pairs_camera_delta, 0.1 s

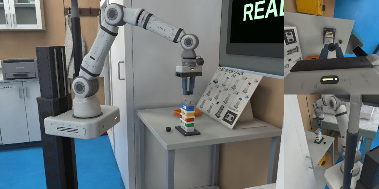R 209 -11 1116, 0 98 21, -90 9 -42, 23. Base. Camera 430, -2 -98 -21

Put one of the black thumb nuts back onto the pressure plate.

position x=+10 y=+11 z=+7 rotation rx=+0.0 ry=-21.4 rz=-4.9 grip=-9 | base forward=+0 left=+0 turn_left=+0.0
